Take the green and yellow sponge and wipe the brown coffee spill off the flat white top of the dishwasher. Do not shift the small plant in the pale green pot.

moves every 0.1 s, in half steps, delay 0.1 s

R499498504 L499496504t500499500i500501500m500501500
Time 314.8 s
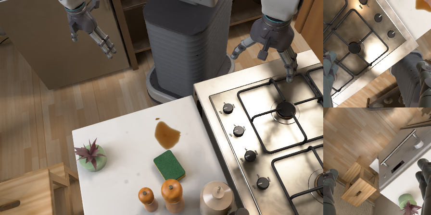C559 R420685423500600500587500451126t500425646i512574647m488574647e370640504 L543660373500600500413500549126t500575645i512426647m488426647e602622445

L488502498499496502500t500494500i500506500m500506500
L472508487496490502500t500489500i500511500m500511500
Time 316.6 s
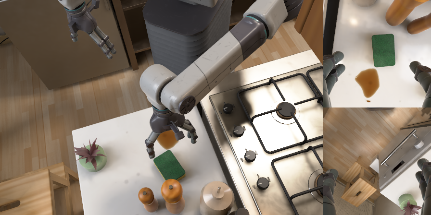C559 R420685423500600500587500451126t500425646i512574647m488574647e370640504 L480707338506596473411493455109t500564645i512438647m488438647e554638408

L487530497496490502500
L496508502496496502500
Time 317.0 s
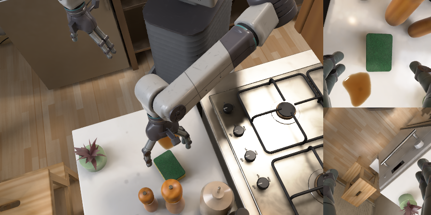C559 R420685423500600500587500451126t500425646i512574647m488574647e370640505 L478711337506596471414491450109t500564645i512438647m488438647e552639408

hold
hold
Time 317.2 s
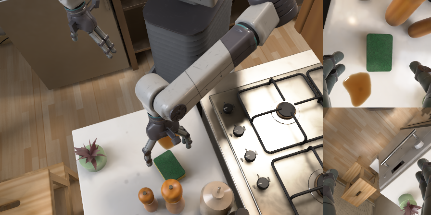C559 R420685423500600500587500451126t500425646i512574647m488574647e370640505 L479711337506596471414491451109t500564645i512438647m488438647e552639408

L500496503
L502492504
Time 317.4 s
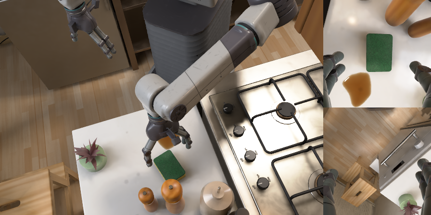C559 R420685423500600500587500451126t500425646i512574647m488574647e370640504 L478711337506596471414491451109t500564645i512438647m488438647e552639408

hold
hold
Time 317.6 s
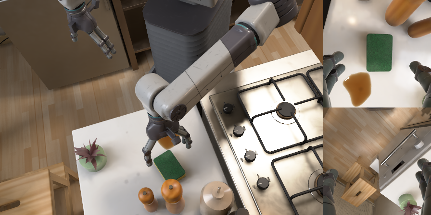C559 R420685423500600500587500451126t500425646i512574647m488574647e370640504 L479711337506596471414491451109t500564645i512438647m488438647e552639408

hold
L496516499t500495500i500502499m500502499
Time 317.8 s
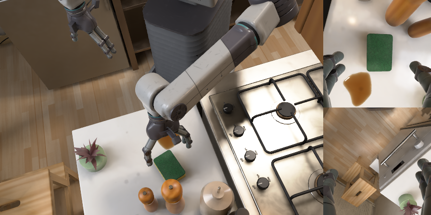C559 R420685423500600500587500451126t500425646i512574647m488574647e370640504 L479711337506596471414491451109t500564645i512438647m488438647e552639408

L493534496t500490500i500508499m500508499e482528488
L495552491t500487500i500511500m500511500e481542482
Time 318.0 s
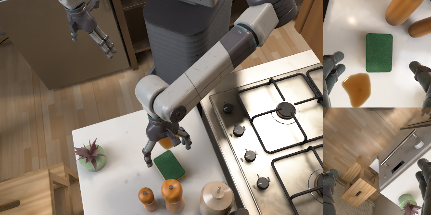C559 R420685423500600500587500451126t500425646i512574647m488574647e370640504 L478715337506596471414491451102t500559645i512441646m488441646e551641407

L496560486i500513500m500513500e483548483
L499552489i500513500m500513500e484544484
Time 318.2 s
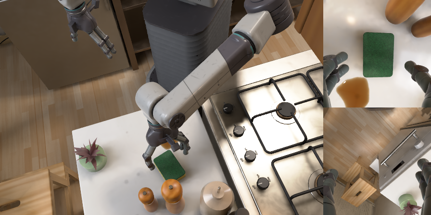C559 R420685423500600500587500451126t500425646i512574647m488574647e370641504 L477722335506596472414491451087t500552645i512448647m488448647e550646405

L502534491t500497500i500512500m500512500e486534489
L503520497t500496500i500512500m500512500
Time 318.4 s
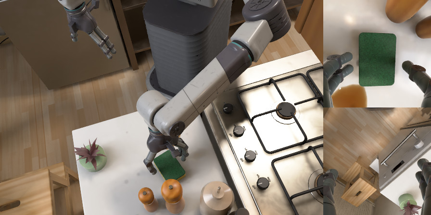C559 R420685423500600500587500451126t500425646i512574647m488574647e370640504 L478727334506596472414491450077t500550645i512456646m488456646e549650404

L500506500t500493500i500505500m500505500
L500502503t500491500i500505500m500505500
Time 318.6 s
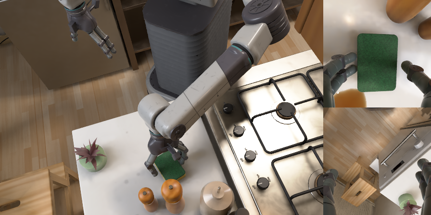C559 R420685423500600500587500451126t500425646i512574647m488574647e370640505 L478728333506596471414491451069t500547645i512461646m488461646e549650404

L499500502t500491500i500504500m500504500
Lt500501500i500502500m500502500
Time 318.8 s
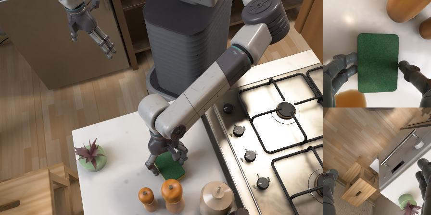C559 R420685423500600500587500451126t500425646i512574647m488574647e370640505 L477728333506596471414491451062t500542645i512462646m488462646e549650404

Lt500491499i500511499m500511499
Lt500476495i500522496m500522496
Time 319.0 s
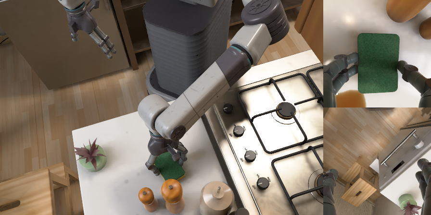C559 R420685423500600500587500451126t500425646i512574647m488574647e370640505 L477729333506596471414491451060t500542645i512464646m488464646e549650404

Lt500462489i500531492m500531492
Lt500469490
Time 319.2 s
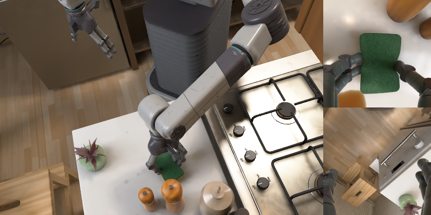C559 R420685423500600500587500451126t500425646i512574647m488574647e370640505 L477729333506596471414491451034t500527643i512476645m488476645e549650404

Lt500480494i500519495m500519495
Lt500490498i500511498m500512498
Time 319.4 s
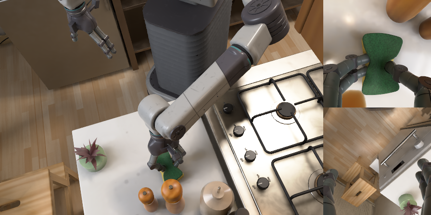C559 R420685423500600500587500451126t500425646i512574647m488574647e370640505 L477728333506596471414491451020t500520642i512483643m488482643e549650404

Lt500497500i500506500m500507500
Lt500499501i500503501m500504501
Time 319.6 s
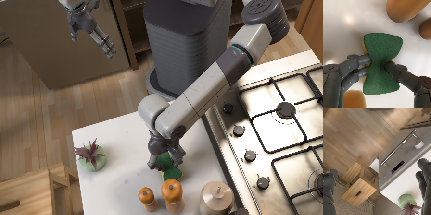C559 R420685423500600500587500451126t500425646i512574647m488574647e370640505 L477728333506596471414491451023t500523643i512483645m488482645e549650404

Lt500499500i500503500m500504500
Lt500499500i500503500m500504500
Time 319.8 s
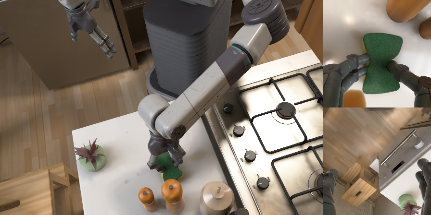C559 R420685423500600500587500451126t500425646i512574647m488574647e370640505 L477728333506596471414491451029t500527645i512481646m488480646e549650404

Lt500498500i500503500m500504499
Lt500498500i500502500m500503499
